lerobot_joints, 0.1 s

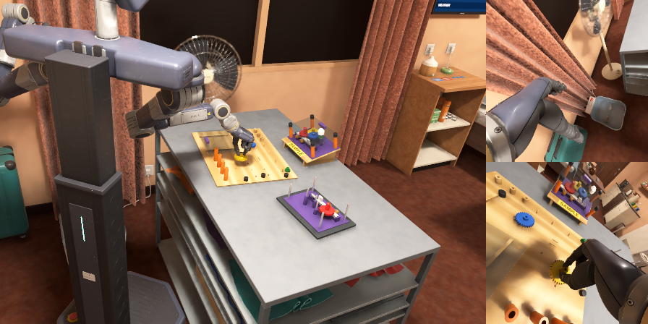R joints -58 48 99 106 -53 -58 9, 437 -333 72, 0 0 -100, 53 -85 0, 2, tips 15 34 124, 16 57 126, 7 45 63, -10 43 56, -22 42 51. L joints 93 67 -43 99 75 -100 -10, 367 496 324, 0 0 -100, -100 0 0, 96, tips 15 12 123, 21 -106 124, 4 -106 125, -13 -107 122, -28 -104 102. Torso joints 661. Base. Camera -1013 -669 924, 84 19 -52, 28 -96 10
{"right_j1.pos": -58.0, "right_j2.pos": 47.6, "right_j3.pos": 98.7, "right_j4.pos": 106.2, "right_j5.pos": -52.9, "right_j6.pos": -58.2, "right_j7.pos": 9.5, "right_grip.pos": 2, "right_thumb_x.pos": 14.5, "right_thumb_y.pos": 34.2, "right_thumb_z.pos": 124.1, "right_index_x.pos": 15.9, "right_index_y.pos": 57.5, "right_index_z.pos": 125.8, "right_middle_x.pos": 6.7, "right_middle_y.pos": 44.8, "right_middle_z.pos": 62.9, "right_ring_x.pos": -10.4, "right_ring_y.pos": 43.0, "right_ring_z.pos": 55.8, "right_little_x.pos": -21.5, "right_little_y.pos": 41.9, "right_little_z.pos": 51.1, "left_j1.pos": 92.8, "left_j2.pos": 66.9, "left_j3.pos": -43.2, "left_j4.pos": 99.5, "left_j5.pos": 74.7, "left_j6.pos": -100.3, "left_j7.pos": -9.5, "left_grip.pos": 100, "left_thumb_x.pos": 15.0, "left_thumb_y.pos": 12.0, "left_thumb_z.pos": 123.1, "left_index_x.pos": 21.1, "left_index_y.pos": -105.7, "left_index_z.pos": 124.2, "left_middle_x.pos": 4.0, "left_middle_y.pos": -106.2, "left_middle_z.pos": 125.3, "left_ring_x.pos": -12.5, "left_ring_y.pos": -106.9, "left_ring_z.pos": 121.5, "left_little_x.pos": -28.1, "left_little_y.pos": -104.4, "left_little_z.pos": 102.2, "t1.pos": 660.6, "forward.pos": 0.0, "left.pos": 0.0, "turn_left.pos": 0.0}

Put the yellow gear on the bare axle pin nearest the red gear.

{"right_j1.pos": -51.5, "right_j2.pos": 45.3, "right_j3.pos": 97.4, "right_j4.pos": 110.8, "right_j5.pos": -46.0, "right_j6.pos": -62.5, "right_j7.pos": 0.4, "right_grip.pos": 0, "right_thumb_x.pos": 15.7, "right_thumb_y.pos": 46.1, "right_thumb_z.pos": 120.4, "right_index_x.pos": 17.7, "right_index_y.pos": 46.0, "right_index_z.pos": 121.9, "right_middle_x.pos": 6.6, "right_middle_y.pos": 44.8, "right_middle_z.pos": 62.8, "right_ring_x.pos": -10.7, "right_ring_y.pos": 43.4, "right_ring_z.pos": 55.5, "right_little_x.pos": -21.1, "right_little_y.pos": 41.8, "right_little_z.pos": 51.0, "left_j1.pos": 92.8, "left_j2.pos": 66.9, "left_j3.pos": -43.2, "left_j4.pos": 99.6, "left_j5.pos": 74.7, "left_j6.pos": -100.4, "left_j7.pos": -9.4, "left_grip.pos": 100, "left_thumb_x.pos": 15.0, "left_thumb_y.pos": 12.0, "left_thumb_z.pos": 123.1, "left_index_x.pos": 21.1, "left_index_y.pos": -105.7, "left_index_z.pos": 124.2, "left_middle_x.pos": 4.0, "left_middle_y.pos": -106.2, "left_middle_z.pos": 125.3, "left_ring_x.pos": -12.5, "left_ring_y.pos": -106.9, "left_ring_z.pos": 121.5, "left_little_x.pos": -28.1, "left_little_y.pos": -104.4, "left_little_z.pos": 102.2, "t1.pos": 660.5, "forward.pos": 0.0, "left.pos": 0.0, "turn_left.pos": 0.0}
